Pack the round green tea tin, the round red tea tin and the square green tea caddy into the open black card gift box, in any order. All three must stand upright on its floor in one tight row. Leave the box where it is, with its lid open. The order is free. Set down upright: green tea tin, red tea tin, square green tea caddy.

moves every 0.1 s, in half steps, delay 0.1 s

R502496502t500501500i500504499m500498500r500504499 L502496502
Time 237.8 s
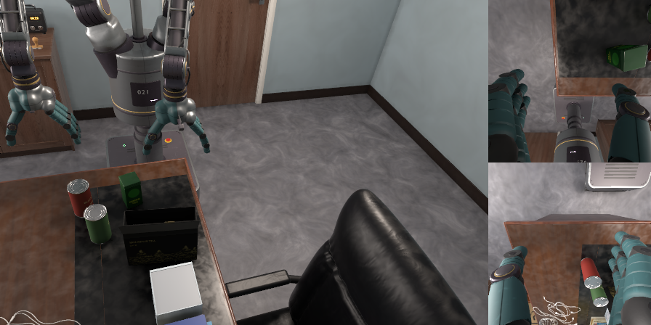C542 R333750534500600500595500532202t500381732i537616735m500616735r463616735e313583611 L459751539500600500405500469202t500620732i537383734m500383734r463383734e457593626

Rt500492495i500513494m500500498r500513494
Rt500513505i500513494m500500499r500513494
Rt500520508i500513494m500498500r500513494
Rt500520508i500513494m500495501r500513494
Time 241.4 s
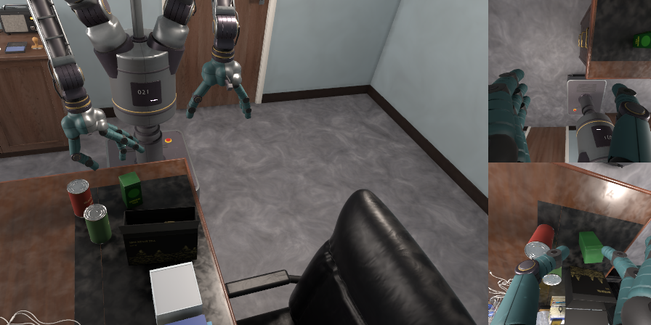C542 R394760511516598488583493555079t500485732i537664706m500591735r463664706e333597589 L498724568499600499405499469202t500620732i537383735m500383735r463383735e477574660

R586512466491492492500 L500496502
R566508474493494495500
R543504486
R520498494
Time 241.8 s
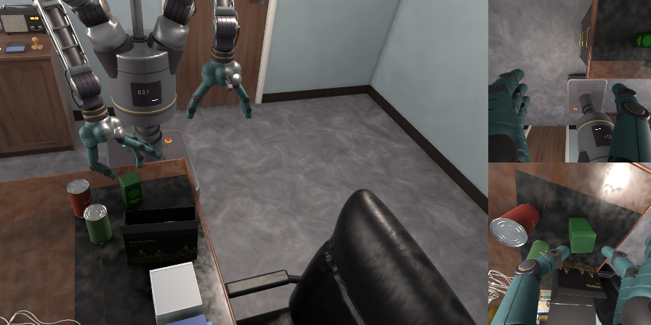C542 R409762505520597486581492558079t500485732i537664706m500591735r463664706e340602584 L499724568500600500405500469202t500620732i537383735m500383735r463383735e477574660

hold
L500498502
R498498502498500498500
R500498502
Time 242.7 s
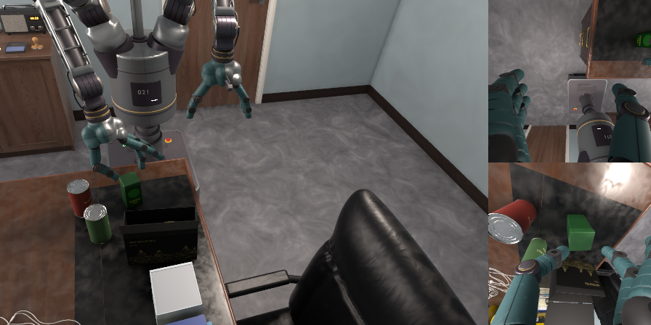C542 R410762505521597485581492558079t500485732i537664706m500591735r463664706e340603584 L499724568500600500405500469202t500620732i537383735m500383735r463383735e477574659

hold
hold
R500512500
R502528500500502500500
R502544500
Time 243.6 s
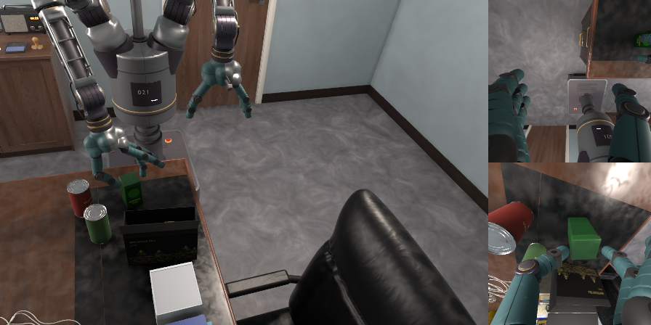C542 R410774504521597485582492557079t500485732i537664706m500591735r463664706e343609579 L498724568500600500405500469202t500620732i537383735m500383735r463383735e476574660

R499498504
hold
hold
hold
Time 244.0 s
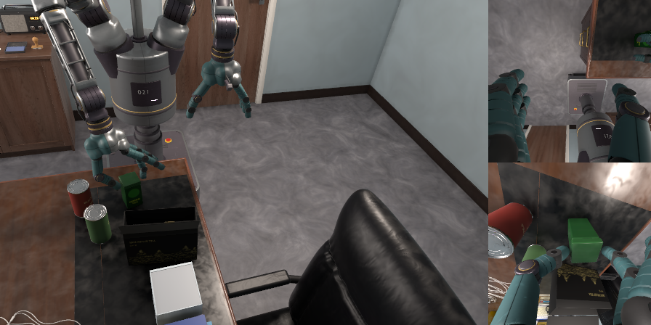C542 R410775504521597484582492557079t500485732i537664706m500591735r463664706e343609579 L498724568500600500405500469202t500620732i537383735m500383735r463383735e476574660

L500496502
R500498500
hold
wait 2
Rt500508496m500489501
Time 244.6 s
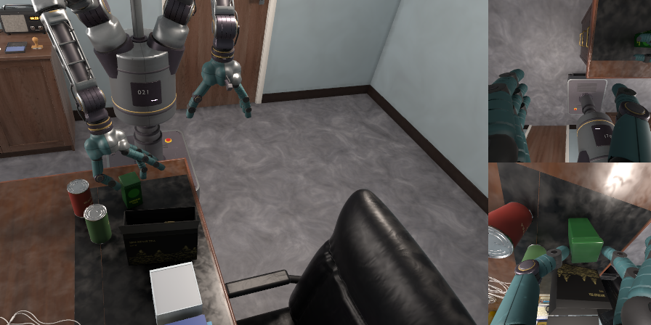C542 R410775504521597484582492557079t500485732i537664706m500591735r463664706e344610579 L499724568500600500405500469202t500620732i537383735m500383735r463383735e477574660

hold
Rm500490501
Rt500505498m500493500
Rt500506498m500492500
Rt500506497m500491500
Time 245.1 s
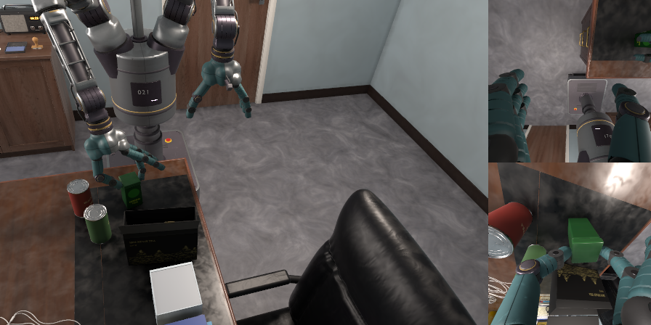C542 R410775504521597484582492557063t500491729i537664706m500582735r463664706e344609579 L498724568500600500405500469202t500620732i537383735m500383735r463383735e477574660

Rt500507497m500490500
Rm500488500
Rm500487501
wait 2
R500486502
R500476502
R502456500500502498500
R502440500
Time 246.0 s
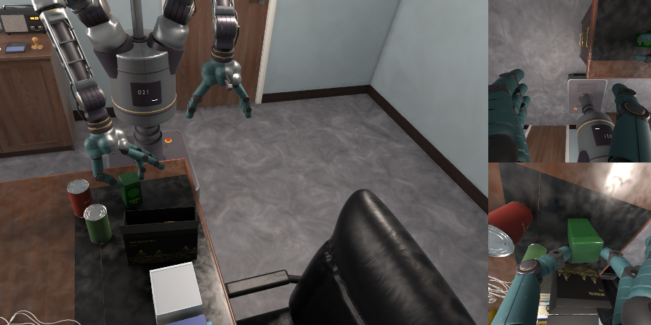C542 R410773504521597484582492557062t500491729i537664706m500581736r463664706e343608580 L498724568500600500405500469202t500620732i537383735m500383735r463383735e477574660

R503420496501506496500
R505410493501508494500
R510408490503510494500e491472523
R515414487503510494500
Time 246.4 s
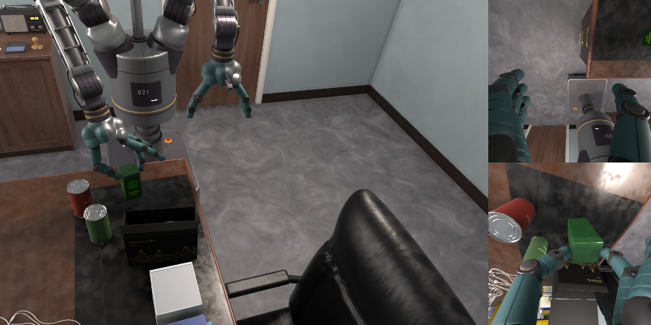C542 R411759503522596483584490554062t500491729i537664706m500581736r463664706e339601585 L499724568500600500405500469202t500620732i537383735m500383735r463383735e477574660

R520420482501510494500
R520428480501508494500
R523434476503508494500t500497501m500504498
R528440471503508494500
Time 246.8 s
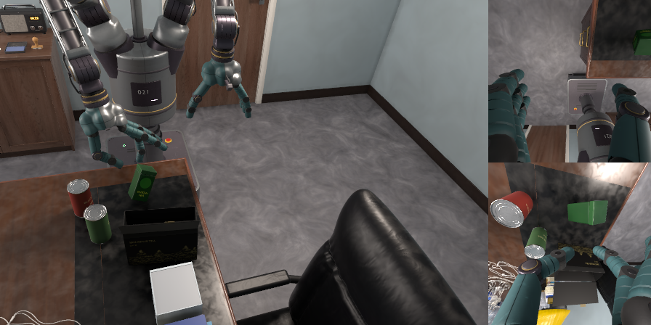C542 R415742499525595482587486548045t500497726i537664706m500570736r463664706e338596590 L498724568500600500405500469202t500620732i537383735m500383735r463383735e476574660

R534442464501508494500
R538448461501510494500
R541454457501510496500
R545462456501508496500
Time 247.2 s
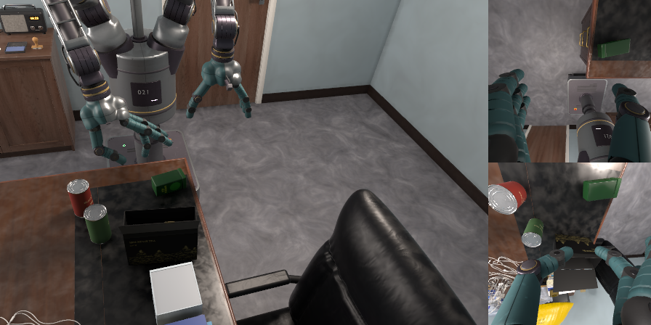C542 R422731492528595483589482542053t500494727i537664706m500575734r463664706e341596590 L499724568500600500405500469202t500620732i537383735m500383735r463383735e476574660

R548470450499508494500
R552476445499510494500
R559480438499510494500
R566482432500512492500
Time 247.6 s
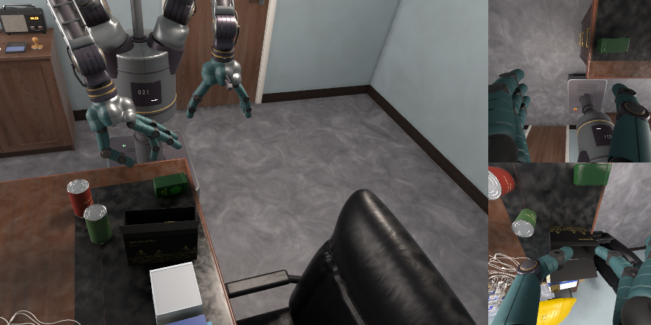C542 R432725482529594483591478536054t500493728i537664706m500575734r463664706e348602585 L499724568500600500405500469202t500620732i537383735m500383735r463383735e476574660

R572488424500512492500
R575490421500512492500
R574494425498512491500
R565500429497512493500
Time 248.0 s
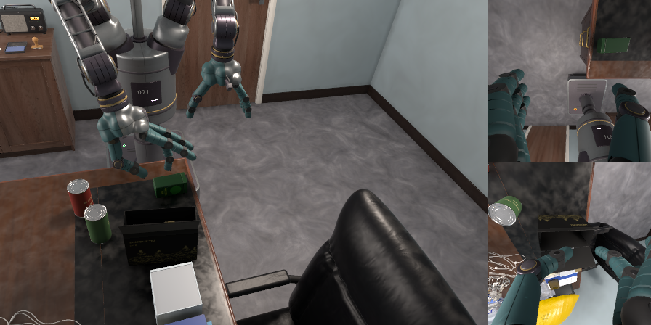C542 R447722467532593483592473528054t500493728i537664706m500575734r463664706e362617576 L499724568500600499405500469202t500620732i537383735m500383735r463383735e476574660

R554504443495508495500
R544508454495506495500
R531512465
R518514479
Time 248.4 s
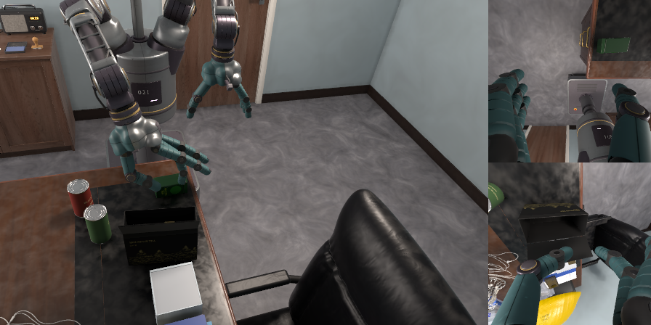C542 R459723455534592482593470522054t500493728i537664706m500575734r463664706e377638570 L499724568500600500405500469202t500620732i537383735m500383735r463383735e476574660

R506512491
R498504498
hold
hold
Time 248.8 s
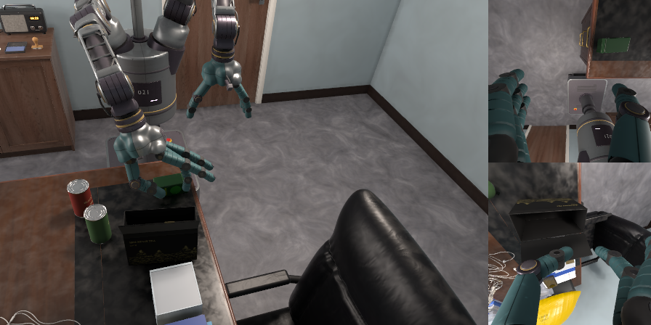C542 R462726451535592481593469522054t500493728i537664706m500575734r463664706e382646569 L499724568500600500405500469202t500620732i537383735m500383735r463383735e476574660

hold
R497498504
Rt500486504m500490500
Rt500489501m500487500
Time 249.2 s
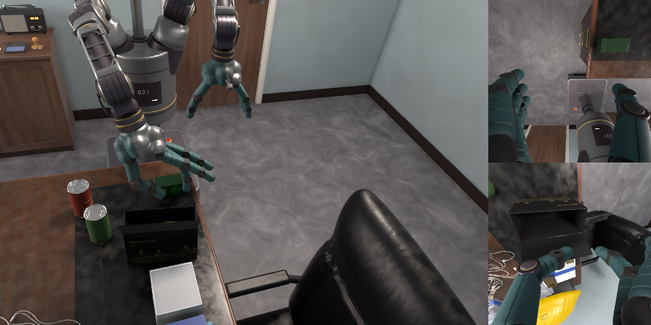C542 R462726451535592480593469522054t500493728i537664706m500575734r463664706e382645569 L499724568500600500405500469202t500620732i537383735m500383735r463383735e477574660

Rt500488502m500488500
Rt500488501m500492500
Rt500487502
Rt500486502
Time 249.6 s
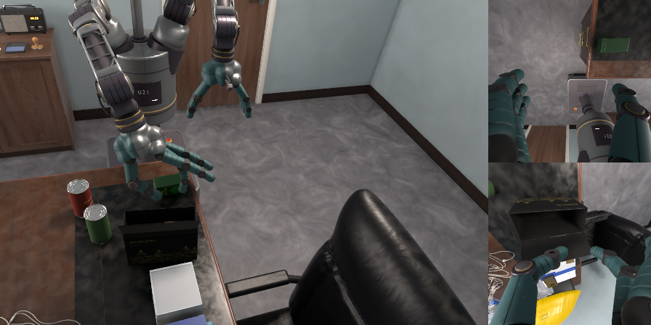C542 R462726451535592480593469522054t500480730i537664706m500562734r463664706e382645569 L499724568500600500405500469202t500620732i537383735m500383735r463383735e476574660

Rt500486501
Rt500486501
Rt500486501
Rt500486500
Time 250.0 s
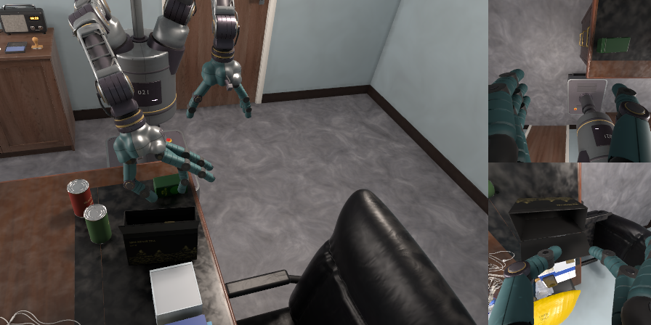C542 R462726451535592480593469522068t500464732i537664706m500560734r463664706e382645569 L499724568500600500405500469202t500620732i537383735m500383735r463383735e476574660

Rt500486500
Rt500486500
Rt500489500
hold
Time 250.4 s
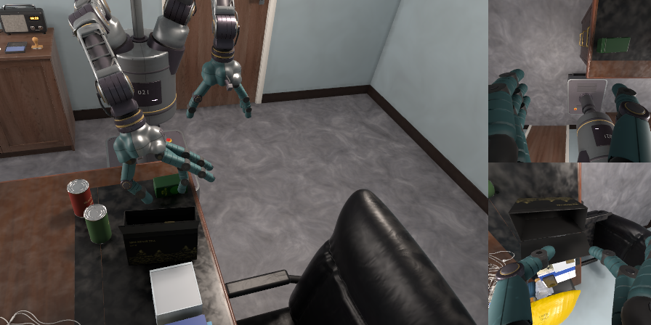C542 R462726451535592480593469522086t500446732i537664706m500560734r463664706e382645569 L499724568500600500405500469202t500620732i537383735m500383735r463383735e476574660

hold
R496496507
R496496509
hold
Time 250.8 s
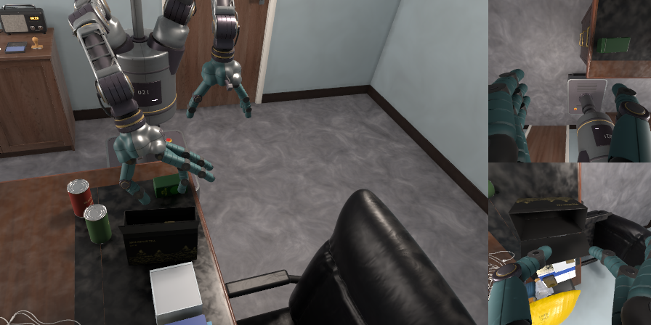C542 R462726451535592480593469522091t500441732i537664706m500560734r463664706e381645569 L499724568500600500405500469202t500620732i537383735m500383735r463383735e476574660

hold
hold
R497498506
R498500510 L503496505
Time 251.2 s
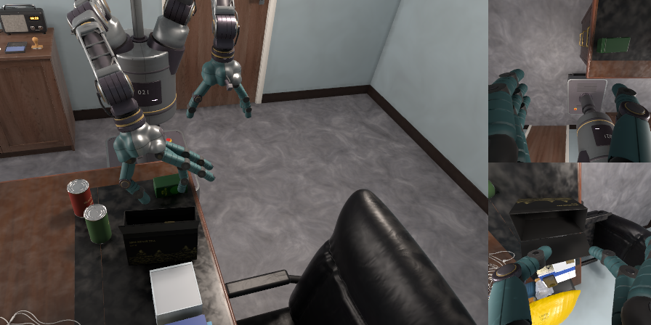C542 R462726452535592480593469522091t500441732i537664706m500560734r463664706e381643569 L499724568500600500405500469202t500620732i537383735m500383735r463383735e477574660

R498504522500502500500 L514496513
R500512541502506502500 L533496529
R504522564505516507500 L558496548
R507528579508526510500 L579496563
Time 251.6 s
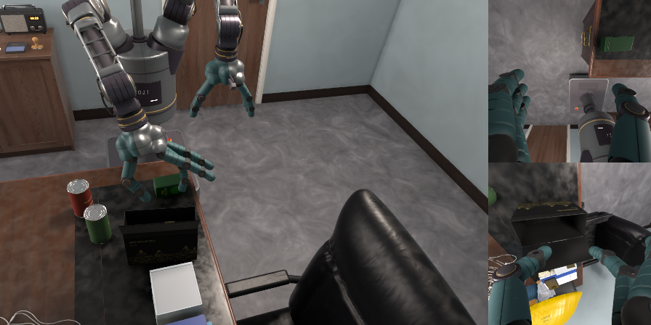C542 R462729457534592480594470518091t500441732i537664706m500560734r463664706e378637570 L503724572500600500405500469202t500620732i537383735m500383735r463383735e478574662

R508530581509532514500 L592496569
R508530575511534516500 L594498571
R508530571511534516500 L594498570
R506530571509534516500 L593496567
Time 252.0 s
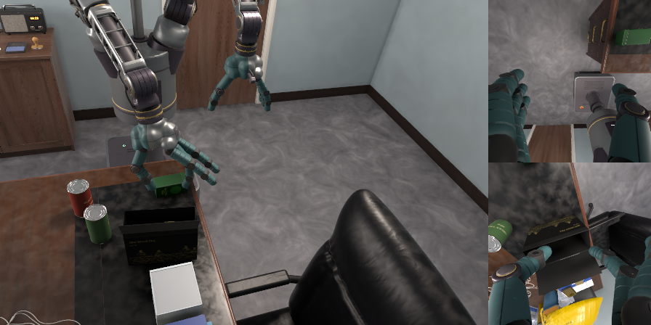C542 R463737474518596479597479490091t500441732i537664706m500560734r463664706e384621580 L525724588499600499405499470202t500620732i537383735m500383735r463383735e486572673

R506530571507534516500 L590494569
R506528573505534515500 L590494569
R506530571505534517500 L588496568
R508530571503536517500 L580496561
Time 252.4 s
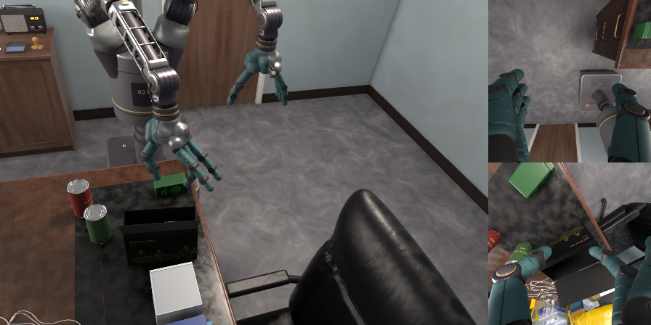C542 R464743487505598479594488467091t500441732i537664706m500560734r463664706e392617586 L541724601499600499405499470202t500620732i537383735m500383735r463383735e490572678

R508532571503536517500 L558496546
R506532571501534516500 L535496529
R505534570499534516500 L512496513
R505536570497534518500
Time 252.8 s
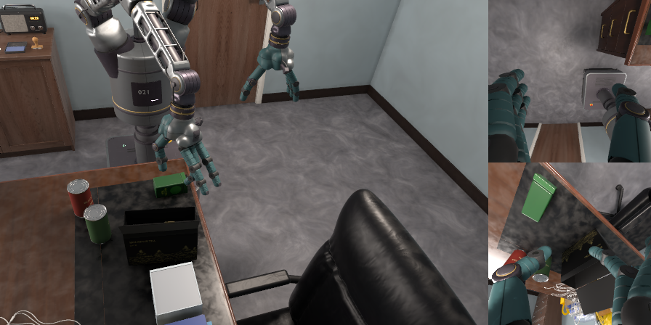C542 R465750501490598480582498444091t500441732i537664706m500560734r463664706e405617594 L553724610499600499405499469202t500620732i537383735m500383735r463383735e494573682

R507536569497534518500
R507536567495534517500
R505540566493534517500 L498496502
R505542566491532517500
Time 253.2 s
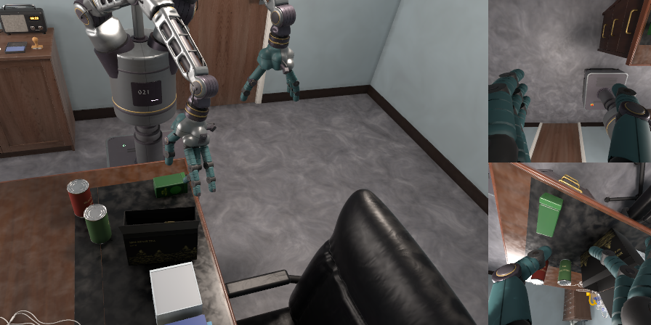C542 R466758515474595481565503424091t500441732i537664706m500560734r463664706e420621603 L553724609500600500405500469202t500620732i537383735m500383735r463383735e494573682

R503544566491532517500
R502548562489532516500
R499558559489530514500
R496562552491524513500
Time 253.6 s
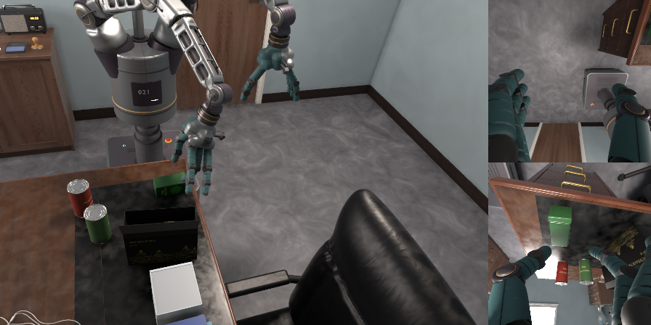C542 R466768528459589482544502410091t500441732i537664706m500560734r463664706e433630612 L553724609500600500405500469202t500620732i537383735m500383735r463383735e494573682

R491552533495514507500
R491536515497504504500
R493516505
hold
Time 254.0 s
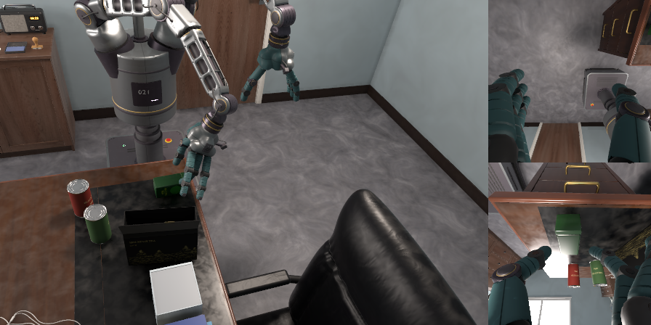C542 R464779534452586482535500406091t500441732i537664706m500560734r463664706e441640615 L553724609500600500405500469202t500620732i537383735m500383735r463383735e494573682

hold
hold
hold
hold
R496496499
